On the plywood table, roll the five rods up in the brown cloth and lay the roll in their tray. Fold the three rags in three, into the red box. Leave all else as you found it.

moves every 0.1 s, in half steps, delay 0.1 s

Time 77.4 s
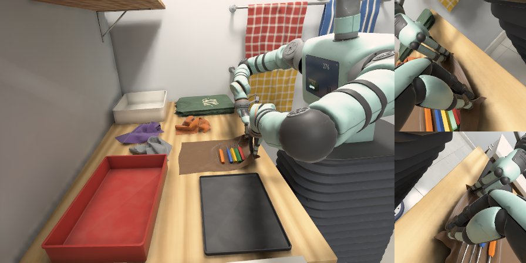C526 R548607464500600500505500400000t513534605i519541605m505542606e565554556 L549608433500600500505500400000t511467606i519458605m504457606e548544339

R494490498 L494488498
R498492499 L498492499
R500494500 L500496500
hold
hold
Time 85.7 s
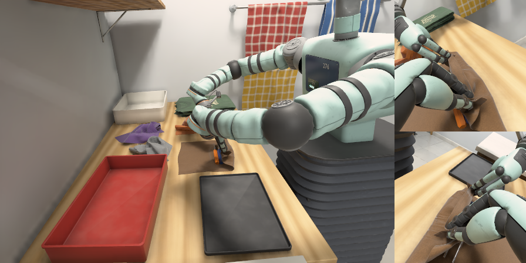C526 R520603462539592502505500400000t513534605i519541605m505542606e546553539 L521603431539592502505500400000t511467606i518459605m504457606e543544349

R484508499501500488500 L484508499501498488500
R486508500501500488500 L484508499500500490500
R487508498501500488500 L484508499500500490500
R484508499502500490500 L484508499499500487500
R484508499504500488500 L485508497499500487500e496528534
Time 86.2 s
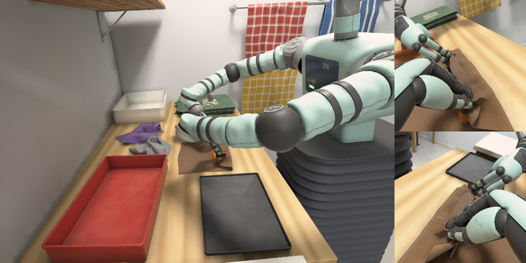C526 R515606462550586503505500400000t513534605i519541605m505542606e543555533 L516606431550587503506500400000t511467606i518459605m504457606e541548355

R484508499502500487500 L485510497502500487500e499530536
R485508497500500486500 L485510497500500486500e498526542
R487508498501500484500e486518456 L484508499500500486500e497522549
R486510500501500484500e489520453 L486510500500500486500e497522557
R484510499500500486500e488516448 L484510499500500486500e499518568
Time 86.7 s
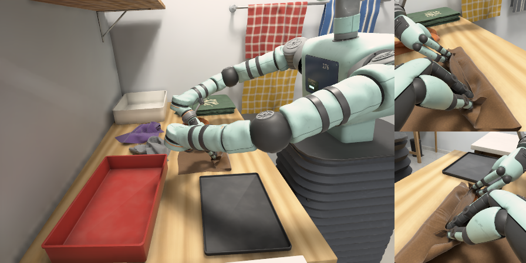C526 R510609462563578504506500400000t513534605i519541605m505542606e539558523 L511609430562578503505500400000t511467606i518459605m504457606e541555365

R485508497502500487500e487512445 L487508498500500486500e501516579
R491506499502500490500e491510453 L491504499501500488500e503510577
R496504499502500494500e493508464 L498504499500500493500e504504568
L503500499499500497500e504502544
R503496499500500500500
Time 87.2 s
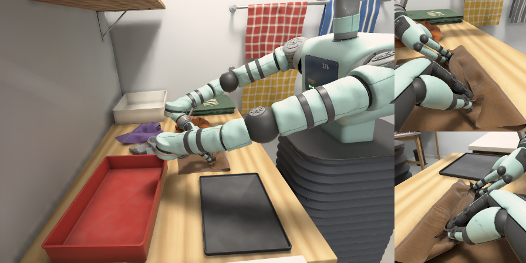C526 R507612461570571504505500400000t513534605i519541605m505542606e537561512 L508612430571571504505500400000t511467606i518459605m504457606e541559382

hold
L507496497
hold
hold
hold
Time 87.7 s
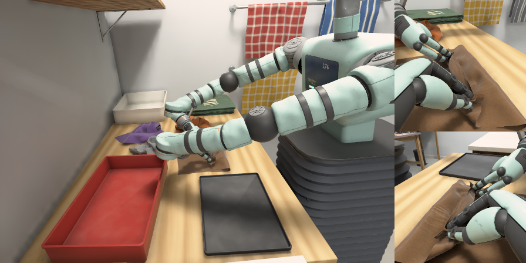C526 R507612461570571504505500400000t513534605i519541605m505542606e536561511 L508612430571571504505500400000t511467606i518459605m504457606e541559384

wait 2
R503500499 L507498497
R503502499 L508500498
R504504498e501512481 L508502498
R504506498e502516480 L508504498
R504504501e501512484 L508502498
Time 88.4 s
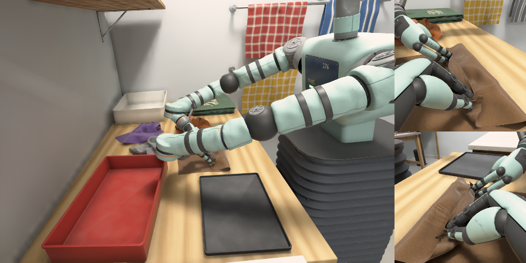C526 R507613461570571504505500400000t513534605i519541605m505542606e537562510 L508613430571571504505500400000t511467606i518459605m504457606e542559386

R503502499e500508486 L508500498e502504508
hold
hold
hold
hold
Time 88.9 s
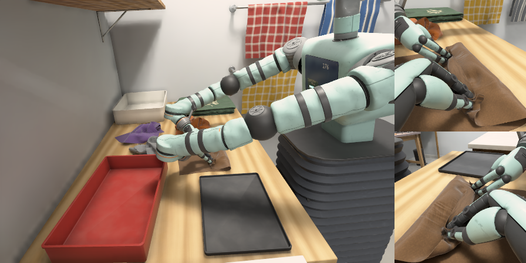C526 R507614461570571504505500400000t513534605i519541605m505542606e537564509 L508614430571571504505500400000t511467606i518459605m504457606e542559387

hold
hold
R507496500
hold
R504496501
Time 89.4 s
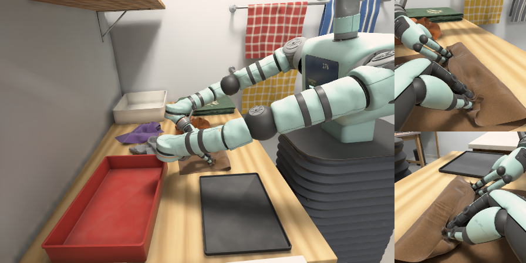C526 R507614462570571504505500400000t513534605i519541605m505542606e538565510 L508614430571571504505500400000t511467606i518459605m504457606e542559387

hold
hold
hold
R503496499i496480490 L508496496i496520490
R502496501t502522490i497487494m499494496 L507496493t504476490i498513494m500505496
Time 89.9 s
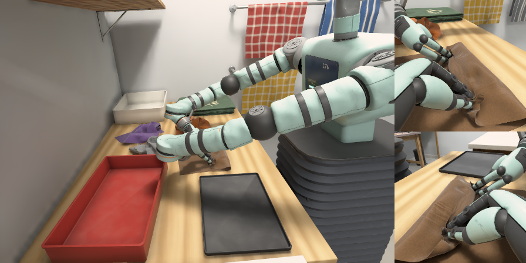C526 R507614462570571504505500400000t513534605i519541605m505542606e538565510 L508614430571571504505500400000t511467606i518459605m504457606e542559387

R502496504t500502497i499504499m499508499 L506496492t502496497i499496500m499492499
R502496504t500485499i499518500m499521501e500508486 Lt502514499i500483501m499480501
R502496504t500481500i499521500m499517500e501510484 L506494495t503518499i500480501m500484500e501502503
R502498504501500498500t500480500i499519499m499514499e499504484 L507494493t502520499i500480498m500487499e500508486
R501498503t500491500i500508500m499506499e497502486 Lt500510500i500484498m500495499
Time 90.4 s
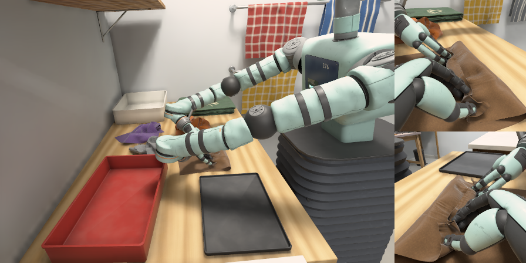C526 R506614463571571504505500400026t513521605i518559606m504559606e538566509 L507614429571571504505500400025t513479605i518443606m503440606e542559388

R501496503500500500500i500502500e499502487 L506494495t500503500i500491498e501500503
R502496504e501502488 L506494492i500499500e499494512
Re499500487 Li500504501
R502496504 L508494496
L507496493
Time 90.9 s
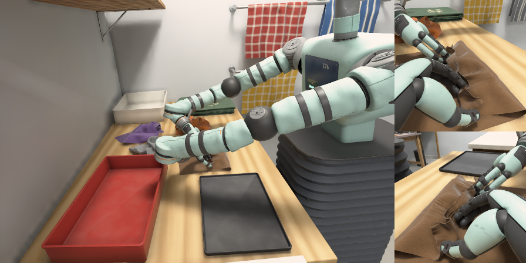C526 R506614464571570504505500400036t513515604i518563605m503563605e538567508 L507614428571571504505500400036t513485605i518435605m503437605e542560387

hold
L507494497
hold
hold
hold
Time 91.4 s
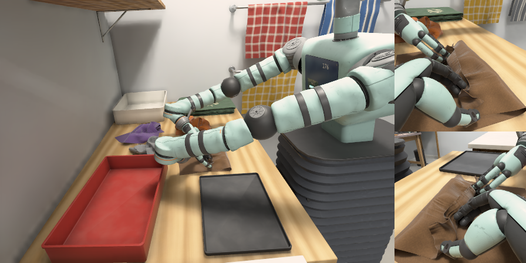C526 R506614464571570504505500400036t513515604i518563605m503563605e538567508 L507614427571571504505500400035t513485605i518436605m503437605e542559388

hold
R499494502
R493492503 L507494497
R496492502
hold
hold
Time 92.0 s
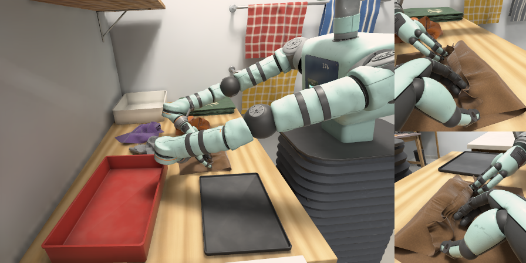C526 R504613465571570504505500400036t513515604i518563605m503563605e537565506 L507614427571571504505500400035t513485605i518436605m503437605e542559389

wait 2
R504484498499502504500t500495500i500505500m500506500 L506484499498500506500
R504470498499502512500t500489500i500511500m500511500 L508470496499500516500e512544401
R504456498499502516500t500484500i500516500m500516500 L514458490501500523500e519542406
R506450499499506519500t500482500i500517500m500517500e513502545 L511452488501500527500e515522425
R508456496502508518500t500484498i500513499m500516500 L511458488499500526500
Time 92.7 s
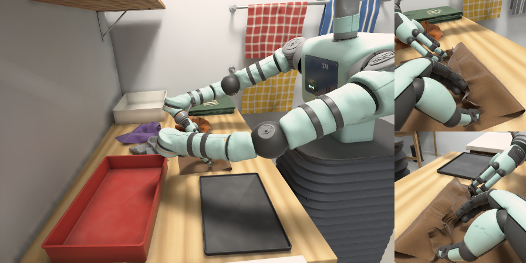C526 R504608464565576503504500400056t513505605i518574606m503574605e539565514 L507609427562578503505499400035t513484605i518437605m503437605e544566371

R510466492501512516500t500490498i500508499 L510464485501498523500
R508478491504520512500i500505499 L512474479503498517500
R508488491506524509500 L511484474502496511500
R510492490509526508500 L510488471502496508500
R511494488509528508500 L512490469502496508500
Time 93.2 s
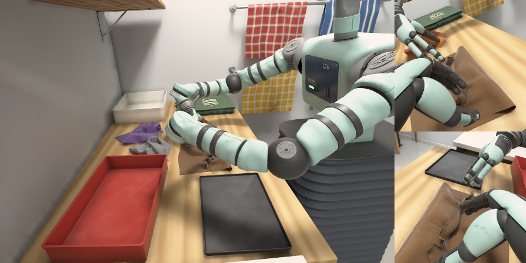C526 R505601462553585497489504401081t513490603i518589604m503589605e544567525 L509602422545589504507501400035t513484605i518437605m503437605e549568356

R512496486506528509500 L512490469503496509500
R512496486506528509500 L512490469503496509500
R512496486509528508500 L513492467502496508500
R511496484509528508500 L512492469502498508500
R512498486509528508500 L512492469502498511500
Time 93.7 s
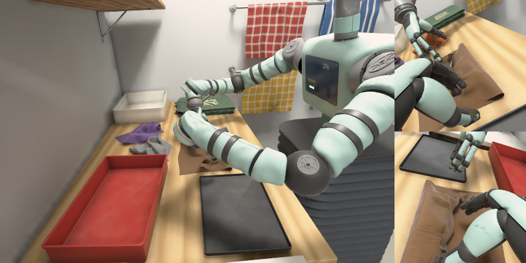C526 R507601458544589491462510408081t513489603i518589604m503589605e550569532 L512600413536593507511503401035t513484605i518437605m503437605e555570345

R512498486508526510500 L512490469502496511500
R513496485508526510500 L512490469502496508500
R513496485509528508500e506508502 L512492469502496508500
R510498485509528508500 L513492470503496509500
R510498485508526510500 L512492469503496509500
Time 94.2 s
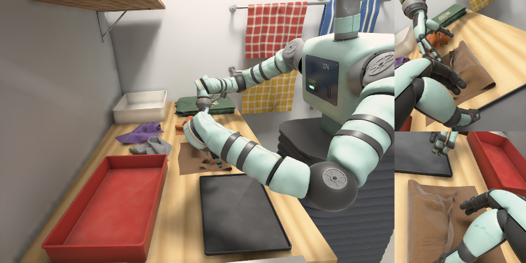C526 R510601454533594488438513423081t513489603i518589604m503589605e553570536 L514598404527596510514506401035t513484605i518437605m503437605e562571336

R513496485508526510500 L512490469502496508500
R513496485509528508500 L513490470500498510500
R512498486509528508500 L512492469500498510500
R512498486509526508500 L512492469502496508500
R511496484509526508500 L512492469503496509500
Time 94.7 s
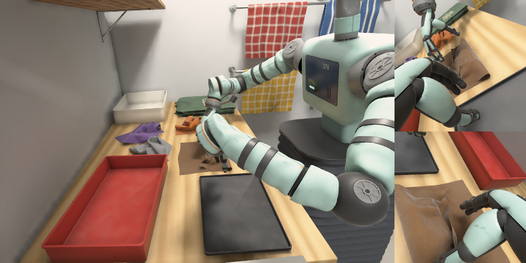C526 R512601450522597489419512443081t513489603i518589604m503589605e552571535 L517596396517598512517509402035t513484605i518437605m503437605e570572328

R511496484509528508500 L512492469502496511500e530508484
R513498485508528510500 L512490472500496510500
R513496485509526511500 L510490471502496508500
R512496486510528510500 L512492469503496509500
R511498484509528508500 L512492469502496511500
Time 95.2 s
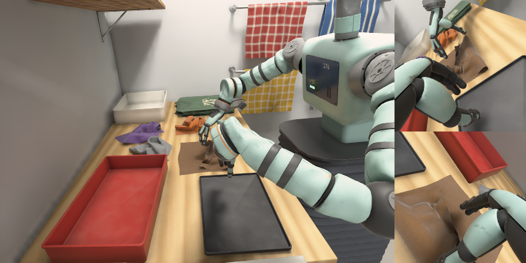C526 R515601446510599493406507467081t513489603i518589604m503589605e549572528 L519595387507599515520513403035t513484605i518437605m503437605e579573322

R511498484509526508500 L512492469500496510500
R510498485509526508500 L512492472502498508500
R508496488507522507500 L509494480501498506500
R507496493504514505500 L506494487499498504500
R507498497502506504500 L505494493501498503500
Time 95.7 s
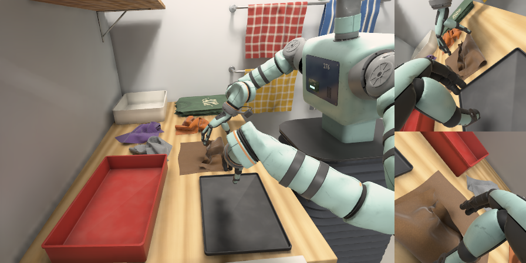C526 R517601442501600499400501492081t513489603i518589604m503589605e545574517 L521593379497599517522517404035t513484605i518437605m503437605e587573318

R503498499502502501500
hold
R501496503
hold
hold
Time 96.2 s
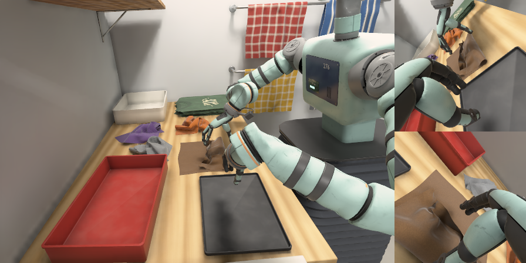C526 R517601441500600500400500495081t513489603i518589604m503589605e545575515 L522593378496598517522517404035t513484605i518437605m503437605e589573317

R502498504 L502496504
R499498504
hold
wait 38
R503502502
R503506499
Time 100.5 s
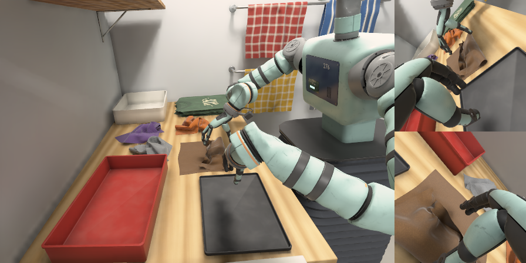C526 R517601441500600500400500495081t513489603i518589604m503589605e545575515 L522593378496598517522517404035t513484605i518437605m503437605e589573317

R503512499
R503516499
R503518499
R503518499499500502500
R501516498
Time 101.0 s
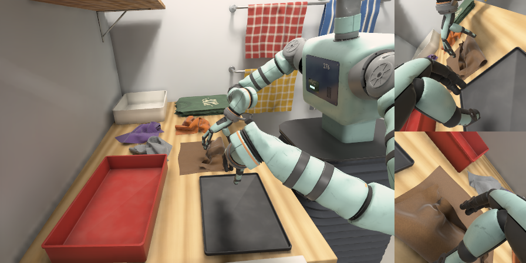C526 R517606441500600500400500495081t513489603i518589604m503589605e547577515 L522593378496599517522517404035t513484605i518437605m503437605e589573317

R498516499
R497518501
R499518502
R499516502
R499516502
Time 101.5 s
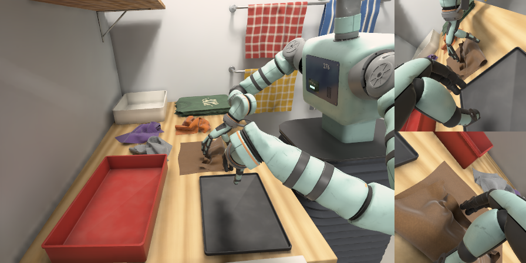C526 R516612441500600500400500495081t513489603i518589604m503589605e548578516 L522593378496599517522517404035t513484605i518437605m503437605e589573317

R499512502
R499506502
R502502501
hold
hold
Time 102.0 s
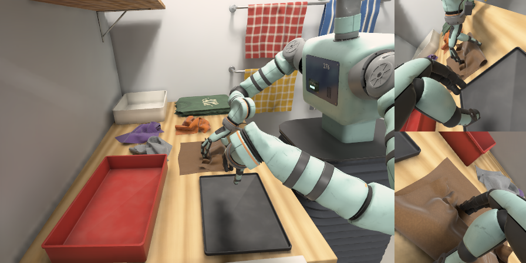C526 R515615441500600500400500495081t513489603i518589604m503589605e549579516 L522593378496599517522517404035t513484605i518437605m503437605e589573317

hold
hold
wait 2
R503498502t500511502i500495501m500495500
R506498502t500516502i500489501m500489500
Rt500516501i500489500m500488500
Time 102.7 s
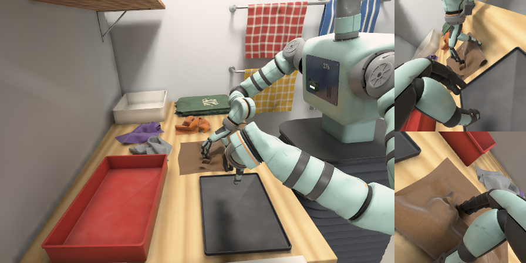C526 R516615441500600500400500495081t513491603i518587605m503588605e549579516 L522593378496598517522517404035t513484605i518437605m503437605e589573317

R506498502t500512500i500492499m500488500
Rt500511500i500492499m500488500
R506498502t500503500m500491500
Rt500508500i500497501m500499500
R506500502t500512500i500497501m500499500
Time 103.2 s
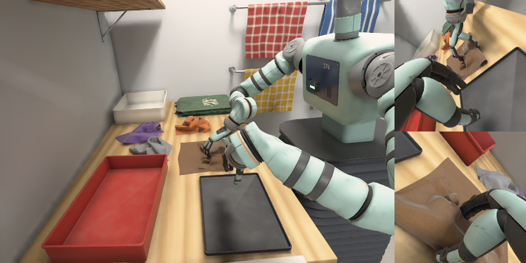C526 R517614441499600500400499495060t513503604i518575605m503575605e549580516 L522593378496598517522517404035t513484605i518437605m503437605e589573317

R506500502t500513500i500496501
R506500502t500513500i500494500
R506502502498500499500t501514499i500492500m500496499
R506502502
R506502502t501508500i500494501m500496500
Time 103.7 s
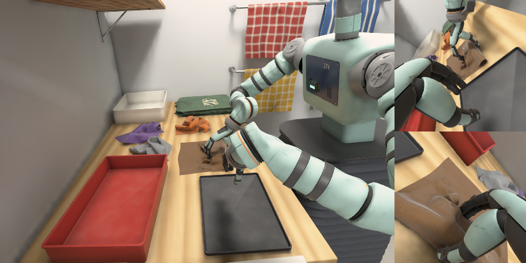C526 R517614441499600500400499495059t512506604i518577605m503578605e550580516 L522593378496598517522517404035t513484605i518437605m503437605e589573317

R506500502t500506500i500495500m500496500
Rt500506500i500495500m500495500
Rt500507499i500494499m500495500
Rt500508499i500493499m500495500
Rt500509498i500492499m500494499
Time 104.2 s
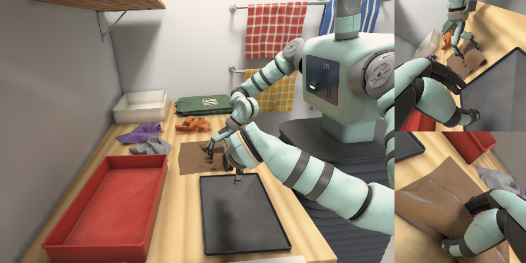C526 R518615441500600499400500495039t513518604i518568606m503570605e550581516 L522593378496598517522517404035t513484605i518437605m503437605e589573317

Rt500507499i500494500m500496500
Rt500504500i500496500m500497500
Rt500501500i500498500
Rt500501500
Rt500500501
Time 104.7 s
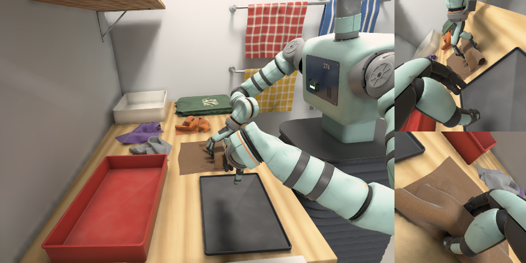C526 R518615441500600499400500495031t513521604i518564605m503565605e550580516 L522593378496599517522517404035t513484605i518437605m503437605e589573317

Ri500499500
hold
hold
R502498501501500496500m500498500
R502496501501498488500t500500499
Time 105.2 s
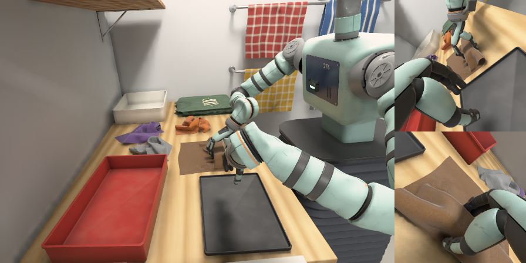C526 R518615441500600499400500495032t513520605i518564605m503565605e550580516 L522593378496598517522517404035t513484605i518437605m503437605e589573317

R501494503501498484500t500498499i500498500
R501494503501500481500t500497500m500497500
R499492502502500480500t500497500
R499492502502500480500
R502492501500500478500
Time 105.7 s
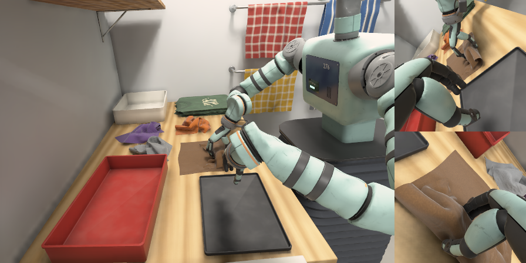C526 R518614441516599501401516494033t512517604i518562605m503563605e548578515 L522593378496599517522517404035t513484605i518437605m503437605e589573317

R502492501500500478500
R502492501502500480500
R503494502502500480500
R503494502500500478500m500499500
R503492502500500478500
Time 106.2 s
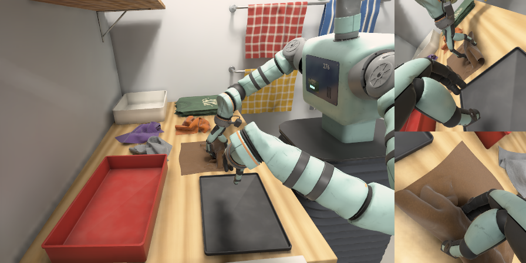C526 R519613441536593502407536495034t512516604i518562605m503563605e545575513 L522593378496599517522517404035t513484605i518437605m503437605e589573317

R503494502502500480500
R504494501502500480500t501501500
R506494502500500478500
R506494502500500478500m500498500
R506494502500500478500
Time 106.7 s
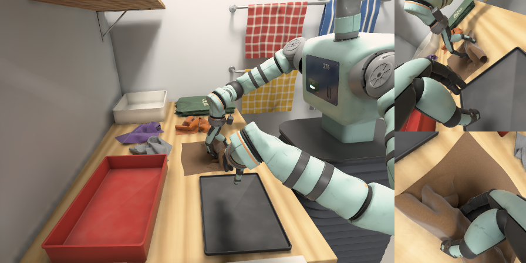C526 R521612441554584503416554495034t513516604i518562605m503563605e542572511 L522593378496599517522517404035t513484605i518437605m503437605e589573317

R506496502500500478500t500501500
R506496502502500480500
R506494502502500480500
R506494502500502478500
R506496502500502478500
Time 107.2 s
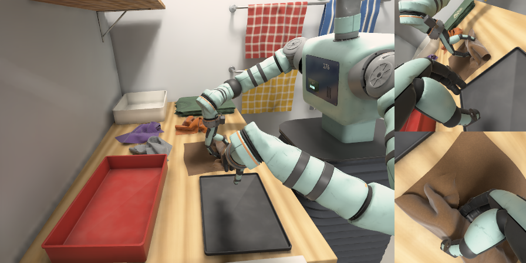C526 R522611441571571505429571496033t513517604i518562605m503562605e539568508 L522593378496599517522517404035t513484605i518437605m503437605e589573317

R505496503501500481500t499500500m501500500
R505496503501500481500e497500483
R506496502500500478500
R506496502500500478500
R506496502501500484500m499500500
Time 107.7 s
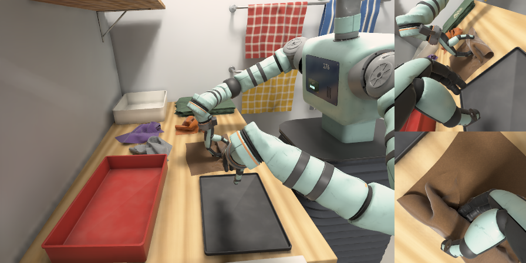C526 R524610441584555505446584497033t513517604i518562605m504562605e538567505 L522593378496599517522517404035t513484605i518437605m503437605e589573317

R505498503501500491500
R503498502501500496500
R502496501
hold
hold
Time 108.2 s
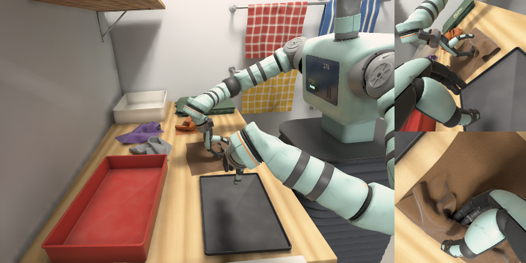C526 R524610441588547505453588498033t512517604i518562605m503562605e537565503 L522593378496599517522517404035t513484605i518437605m503437605e589573317

hold
hold
hold
hold
R501496503499500502500m500501500
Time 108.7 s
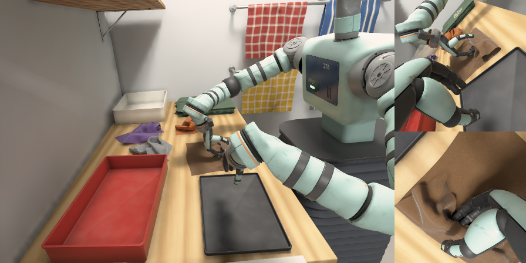C526 R524610441588547505453588498033t512517604i518562605m503562605e537565503 L522593378496598517522517404035t513484605i518437605m503437605e589573317

R489494502498500506500t500494500i500506500m500506500
R478490500498500510500
R478484500497496515500
R482478502498490520500
R489474502496488524500
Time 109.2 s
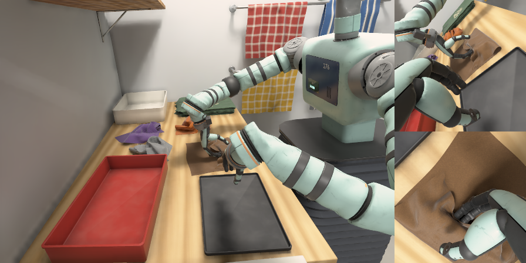C526 R520608441584553505447585496043t512512604i518567605m503567605e536564503 L522593378496598517522517404035t513484605i518437605m503437605e589573317

R494476501495486525500
R496476502495484525500e504506508
R499476502495482525500
R502476501495482525500
R506478502496484524500
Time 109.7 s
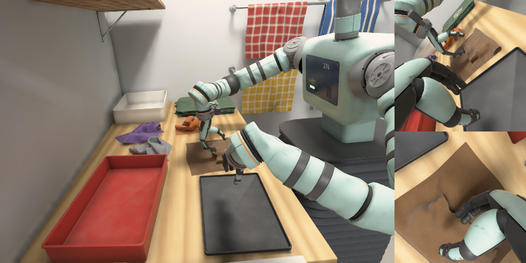C526 R517603441568573513429569483044t512511604i518568605m503568605e537564506 L522593378496598517522517404035t513484605i518437605m503437605e589573317

R509482501495482521500
R512486501494478520500
R515488503493476517500
R518490503493476514500e516526509
R518494503491476513500
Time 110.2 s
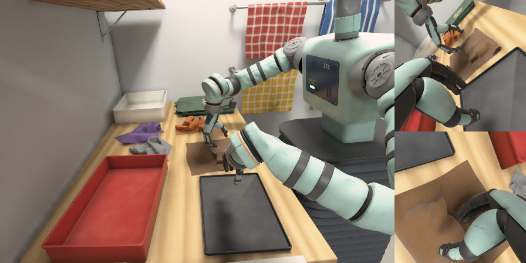C526 R519599441548586520422552465044t512511604i518568605m503568605e539566510 L522593378496598517522517404035t513484605i518437605m503437605e589573317

R520496502493474514500
R523496502493474514500
R525496503493474514500
R524496504493474514500
R524496504493476514500e524530507
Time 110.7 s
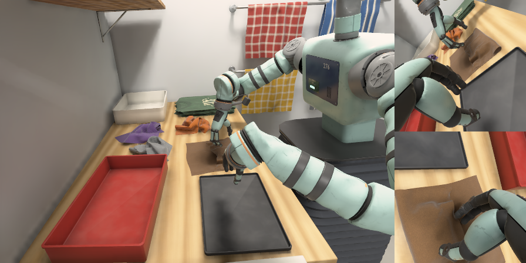C526 R524598441529593523427537442044t512511604i518568605m503568605e544574513 L522593378496598517522517404035t513484605i518437605m503437605e589573317

R522496503494476513500e527532507
R523496502492474512500e526528508
R525496503491474513500
R524498504493474514500
R522498503493474514500
